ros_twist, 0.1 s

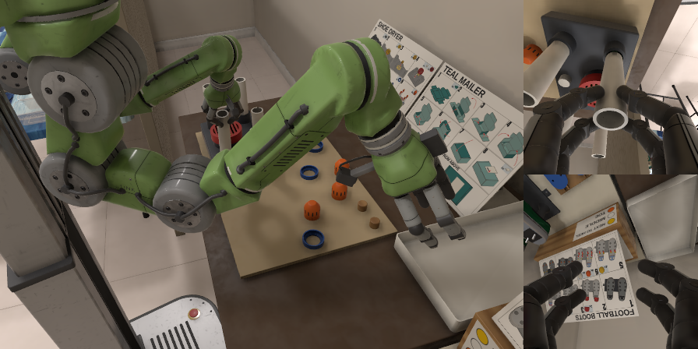R 448 -492 418, 44 -36 -82, 63 78 0, 60, tips 18 -38 147, 18 38 147, -18 38 147, -18 -38 147. L 392 196 237, 6 40 -92, -100 7 -4, 12, tips 20 13 145, 18 -15 146, -18 -13 145, -18 14 145. Base. Camera 64 -731 839, 33 69 -65, 88 -47 -6

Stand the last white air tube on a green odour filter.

right_twist: {linear: {x: -0.004, y: 0.004, z: 0.003}, angular: {x: 0.00, y: 0.00, z: 0.00}}
right_gripper: {position: 0.060}
right_thumb: {thumb_x: 0.000, thumb_y: 0.000, thumb_z: 0.000}
right_index: {index_x: 0.000, index_y: 0.000, index_z: 0.000}
right_middle: {middle_x: 0.000, middle_y: 0.000, middle_z: 0.000}
right_ring: {ring_x: 0.000, ring_y: 0.000, ring_z: 0.000}
left_twist: {linear: {x: -0.002, y: -0.033, z: -0.003}, angular: {x: 0.00, y: 0.00, z: 0.00}}
left_gripper: {position: 0.000}
left_thumb: {thumb_x: 0.000, thumb_y: 0.000, thumb_z: 0.000}
left_index: {index_x: 0.000, index_y: 0.000, index_z: 0.000}
left_middle: {middle_x: 0.000, middle_y: 0.000, middle_z: 0.000}
left_ring: {ring_x: 0.000, ring_y: 0.000, ring_z: 0.000}
cmd_vel: {linear: {x: 0.000, y: 0.000}, angular: {z: 0.00}}
